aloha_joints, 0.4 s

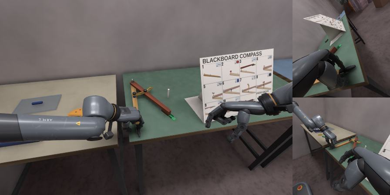R joints -18 53 40 136 106 -90 8, 362 -304 141, -24 44 -87, 87 49 1, 36, tips 17 10 124, 27 82 125, 6 44 75, -13 40 67. L joints 85 58 -99 119 58 -23 26, 518 -32 25, 15 -8 -99, -31 94 -13, 13, tips 17 -26 124, 25 -68 125, 6 -44 74, -13 -40 66. Torso joints 543. Base. Head -10 39. Camera 132 -16 509, 76 -14 -63, -18 -98 0
[1.489, 1.008, -1.730, 2.081, 1.004, -0.396, 0.449, 0.14, 0.017, -0.026, 0.124, 0.025, -0.068, 0.125, 0.006, -0.044, 0.074, -0.013, -0.040, 0.066, -0.311, 0.922, 0.690, 2.370, 1.854, -1.568, 0.148, 0.38, 0.017, 0.010, 0.124, 0.027, 0.082, 0.125, 0.006, 0.044, 0.075, -0.013, 0.040, 0.067, 0.543, 0.000, 0.000, 0.000, -0.183, 0.689]

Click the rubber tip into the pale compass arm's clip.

[1.477, 0.996, -1.739, 2.066, 0.999, -0.400, 0.446, 0.12, 0.017, -0.027, 0.124, 0.025, -0.065, 0.125, 0.006, -0.044, 0.074, -0.013, -0.040, 0.066, -0.306, 0.927, 0.685, 2.366, 1.854, -1.567, 0.150, 0.38, 0.017, 0.010, 0.124, 0.027, 0.082, 0.125, 0.006, 0.044, 0.075, -0.013, 0.041, 0.067, 0.542, 0.000, 0.000, 0.000, -0.182, 0.690]
